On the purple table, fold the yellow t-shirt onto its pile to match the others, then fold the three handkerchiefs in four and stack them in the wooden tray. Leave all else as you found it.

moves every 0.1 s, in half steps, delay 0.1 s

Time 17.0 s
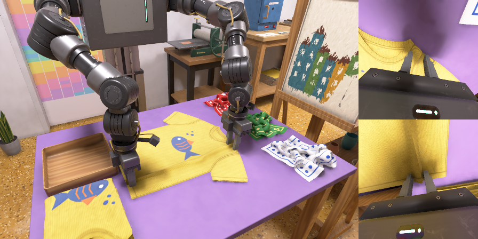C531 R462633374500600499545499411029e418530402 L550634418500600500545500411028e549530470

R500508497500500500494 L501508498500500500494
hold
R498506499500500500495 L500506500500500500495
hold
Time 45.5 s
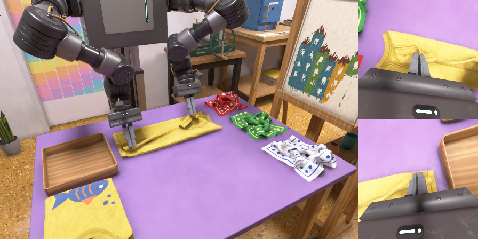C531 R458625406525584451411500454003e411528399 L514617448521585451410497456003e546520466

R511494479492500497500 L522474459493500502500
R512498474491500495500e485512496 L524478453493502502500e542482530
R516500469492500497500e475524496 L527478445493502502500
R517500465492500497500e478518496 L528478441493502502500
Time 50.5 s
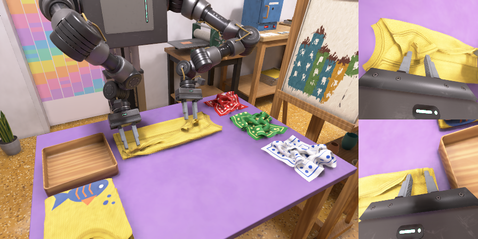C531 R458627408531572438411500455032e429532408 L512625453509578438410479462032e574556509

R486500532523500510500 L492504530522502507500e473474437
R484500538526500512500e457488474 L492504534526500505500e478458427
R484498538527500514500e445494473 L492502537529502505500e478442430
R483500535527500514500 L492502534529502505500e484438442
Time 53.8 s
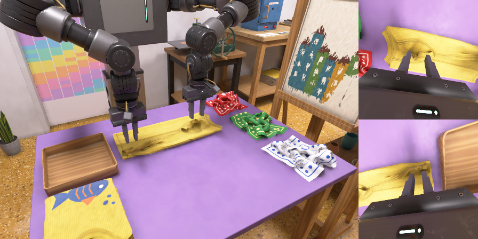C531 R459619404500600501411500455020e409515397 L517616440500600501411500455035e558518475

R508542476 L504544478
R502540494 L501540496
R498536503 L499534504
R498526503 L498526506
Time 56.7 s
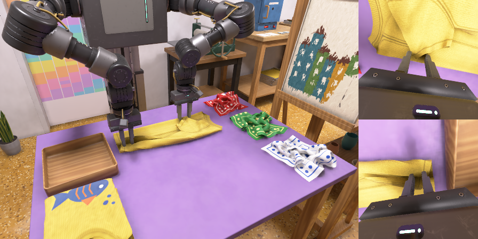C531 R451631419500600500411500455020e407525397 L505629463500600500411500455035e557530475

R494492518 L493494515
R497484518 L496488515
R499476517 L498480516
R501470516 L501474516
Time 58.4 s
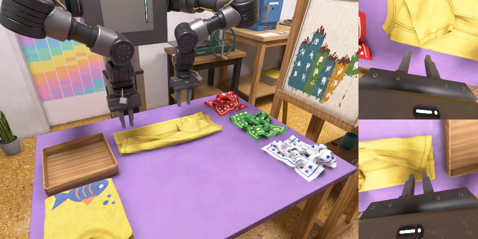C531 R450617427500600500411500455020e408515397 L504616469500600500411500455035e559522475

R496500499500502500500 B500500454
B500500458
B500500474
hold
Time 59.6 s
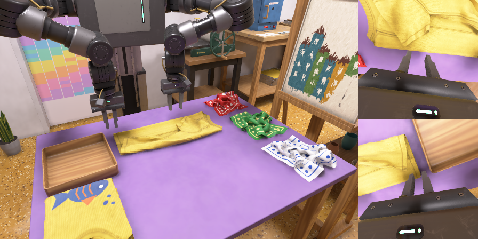C531 R436617425500600500405500468020e391515402 L495616461500600500406500467035e550522460

R500500500
R496498499500500500503 L497498498500500500503
R490494497500498500500 L490496493500498500500
R481488495500498500505 L481492488500498500505
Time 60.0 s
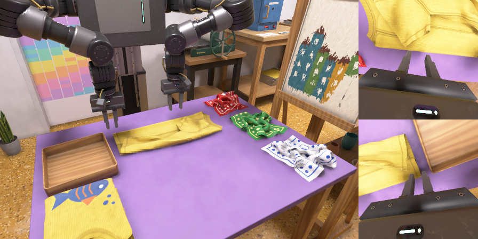C531 R436616425500600500405500468020e391515402 L495616461500600500406500467035e550521459

R469482494500496500500 L469488481500496500500
R459476491500494500505 L458484473500494500505
R449472488500492500500 L447484464500492500500
R443470486500490500505 L440486459500492500505
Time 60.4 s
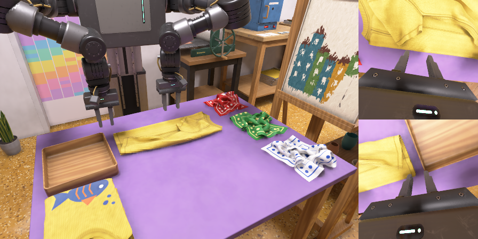C531 R431613424500600500406500465030e384512401 L490614457500600500407500464045e544519456

R441470485500490500500 L437488457500492500500
R442472483500490500505 L439492458500490500505
R444474485500490500500 L440496457500490500500
R447478484500492500500e437476510 L440498457498492499500
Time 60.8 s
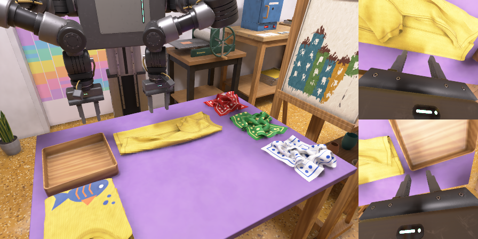C531 R419607421500600500409500458040e370507401 L477612448500600501409500458055e532518450

R448480485e440480512 L441502455
R449482484e442482513 L441506455
R451486485 L441512455
R454486485 L444518455499500502500
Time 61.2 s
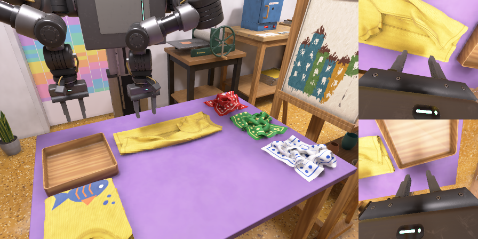C531 R408603417500600500411500455040e357503403 L465612439501600500411501455055e519519447

R454488485 L445524453
R457488484 L450528454
R463490486 L453528459
R470494490 L463524466
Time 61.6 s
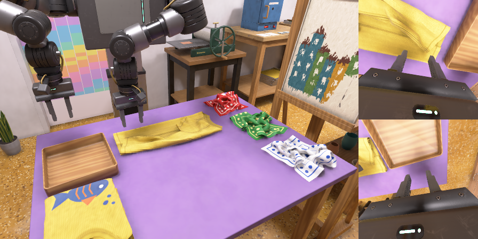C531 R398600414500600500411500455040e346501407 L454617429500600501411500455055e506523445

R480498493 L474520475
R488498493 L483514482
L492508491
hold
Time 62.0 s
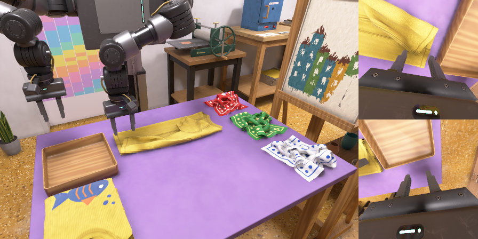C531 R393599412500600500411500455040e340501409 L448621423500600500411500455055e498526445

hold
hold
L502506501
L501512498501500498500
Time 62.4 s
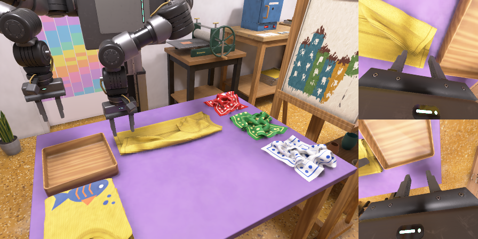C531 R393599412500600500411500455040e340501409 L447622423500600500411500455055e497526445

L501520498502500497500
L501526498501500496500
R499500502 L503530500501500496500
L503528500501500496500
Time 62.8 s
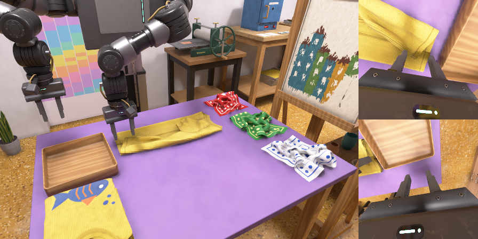C531 R393599412500600500411500455040e340501409 L448627422503600501411503455055e494530445

L503524500
L503516500501500498500
L500508500
L500502500
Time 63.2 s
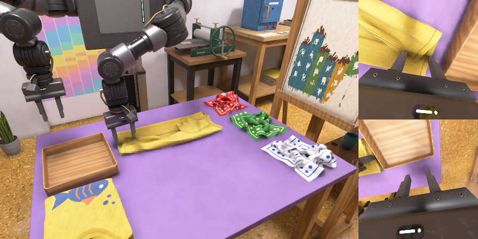C531 R393599412500600500411500455040e340501409 L448631422504600502411505455055e492532446

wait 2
L500502500
L500504500
L500506500
L500506500
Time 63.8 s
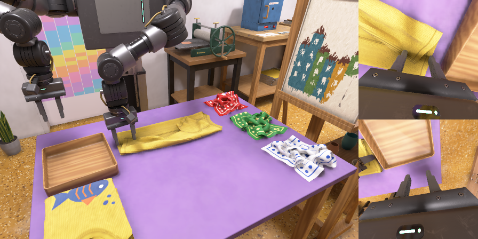C531 R393599412500600500411500455040e340501409 L448631422504600502411505455055e492533446

L502506501
L502506501
L502506501500500500497
L500506500500500500509
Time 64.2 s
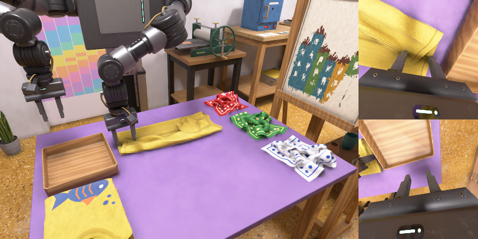C531 R393599412500600500411500455040e340501409 L448633422504600502411505455055e492533446

L502506501498500499492
L503506502
L506504502501500498490
L508506503
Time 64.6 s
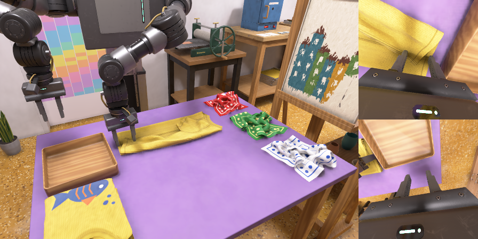C531 R393599412500600500411500455040e340501409 L448633422504600501411504455048e492534446

L508506503501500498495
L508504503
L508504503501500498495
L508506503
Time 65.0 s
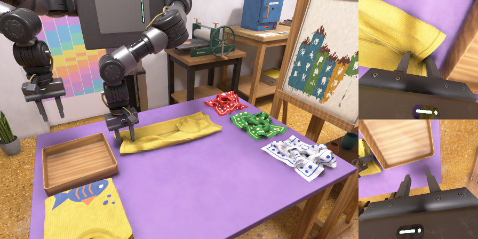C531 R393599412500600500411500455040e340501409 L449633423504600502411504455039e493534446

L506506502500500500495
L508504503
L508504503501498498494
L506506502
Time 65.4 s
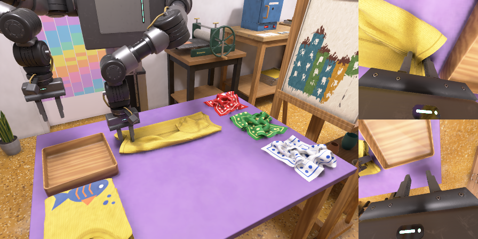C531 R393599412500600500411500455040e340501409 L450633423504600502411504455030e494534446

L505506504500500500496
hold
L506506502500500500494
L506506502
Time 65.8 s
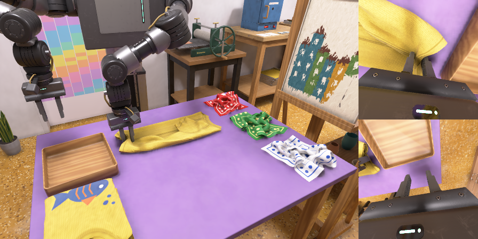C531 R393599412500600500411500455040e340501409 L450633424504600502411504455020e495534446

L506504502501500498495
L506506502
L508506503500500500494
L511504506500500500494
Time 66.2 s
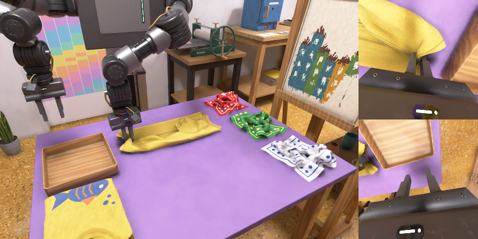C531 R393599412500600500411500455040e340501409 L451633424504600502411505454011e495534446

L511506506
hold
L504504501
hold
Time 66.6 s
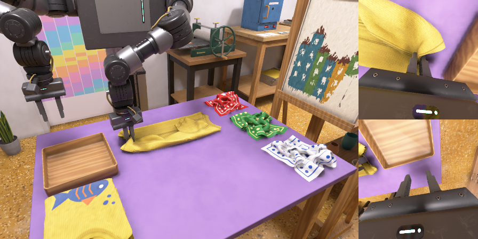C531 R393599412500600500411500455040e340501409 L452633425504600502411505455007e497534446

hold
hold
L506494502499500502500
L509488505498500503500
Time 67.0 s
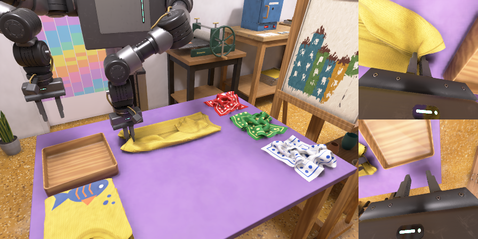C531 R393599412500600500411500455040e340501409 L452633425504600502411505455007e497534446

L514478505496500505500
L517468508497500508500
L521456509494500511500
L524450511493500512500
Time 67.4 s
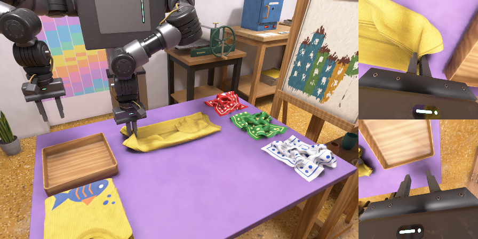C531 R393599412500600500411500455040e340501409 L455627426500600500411499455007e504531446

L529450515492500514500
L531452516493500515500
L533452516493500515500
L535452517495500514500
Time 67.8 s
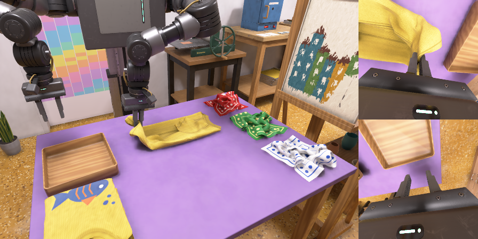C531 R393599412500600500411500455040e340501409 L461617429490599494411488455007e520525447

L537452518495500514500
R500500500 L538452519493500515500
L543452520493500515500
L544454521493502515500e582476541
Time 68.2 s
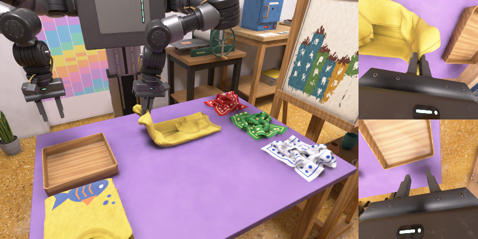C531 R393599412500600500411500455040e340501409 L469607432480597489413477456007e536520452

L544458521493502515500
L546462523495500514500
L545470524495500514500
L544476521493500515500
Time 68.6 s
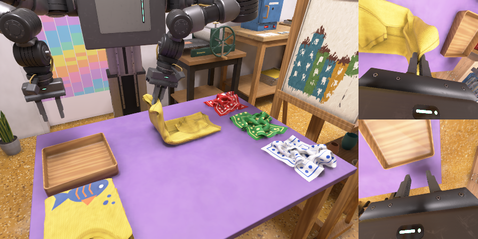C531 R393599412500600500411500455040e340501409 L478598437471594484416467458007e553516462

L544488521493500515500
L546496523493500515500
L546506523495500514500
L544514521495500514500
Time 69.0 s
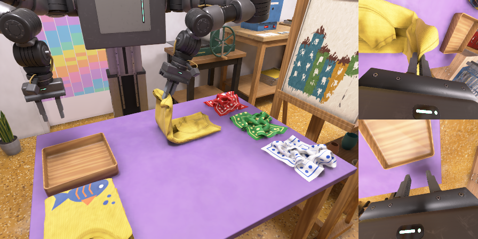C531 R393599412500600500411500455040e340501409 L488596442461590480420456460007e569518475

L546526523495500514500
L546530523492500514500
L546536523492500514500e544532581
L546538523493500512500e539528580
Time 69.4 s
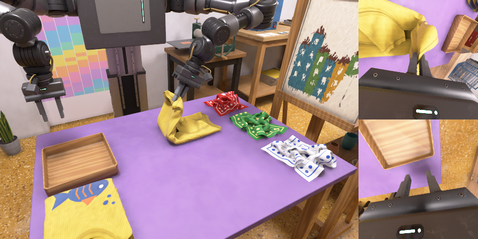C531 R393599412500600500411500455040e340501409 L498603447452584475425446462007e582527495

L545538520495500514500
L543538520495500514500
L543538520494500511500
L543540520495500509500
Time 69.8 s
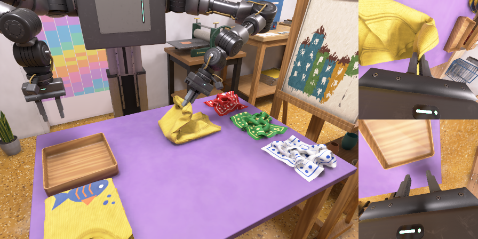C531 R393599412500600500411500455040e340501409 L506610451446579473429439464007e587532507

L539540518497500508500
L537542518496500505500
L532540514496498505500
L526534512
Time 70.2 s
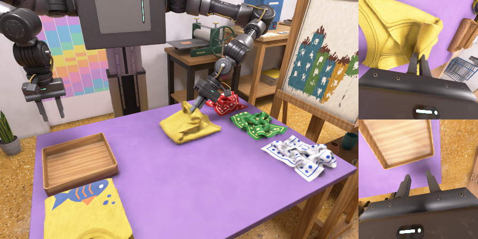C531 R393599412500600500411500455040e340501409 L514618454442576471432435466007e589536517

L518524509498500503500
L512518507
L508510503499500502500
hold
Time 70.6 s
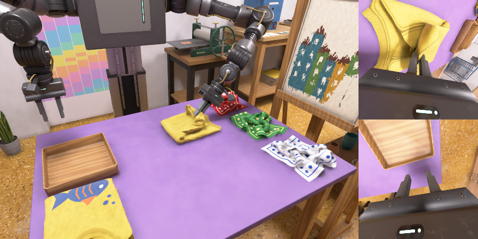C531 R393599412500600500411500455040e340501409 L518623456441575469433434467007e589538522

hold
hold
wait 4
L505502504500500503500
L509504505
